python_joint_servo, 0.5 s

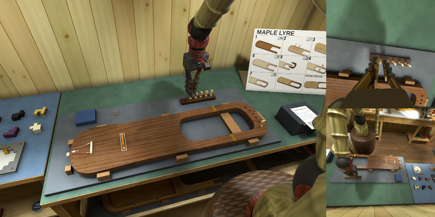R joints -3 21 29 88 0 42 -11, 623 35 87, 0 0 -100, 24 -97 0, 13. Torso joints 255. Camera -37 298 622, 72 -14 -68, -19 -98 0
arm.servo_j([-0.057, 0.370, 0.507, 1.527, 0.003, 0.732, -0.185])
arm.gripper.move(0.013)
torso.move(0.255)

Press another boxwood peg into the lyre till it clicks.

arm.servo_j([-0.057, 0.396, 0.516, 1.517, 0.005, 0.717, -0.192])
